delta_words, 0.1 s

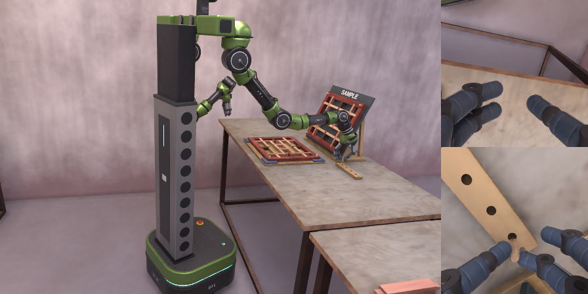R 716 627 1629, -4 100 4, -95 -5 29, 15, tips 0 -11 146, 12 34 147, -12 9 145. L 68 532 2131, 10 99 11, -34 -7 94, 23, tips 0 21 145, 12 -20 147, -12 -19 146. Base. Camera 677, 2 34 94, 100 -5 0

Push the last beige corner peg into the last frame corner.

R left 3 up 21 tipaway 0 close 15t500504499i500499500m500495498 L right 0t500500500i500501500m500500500 B500500500
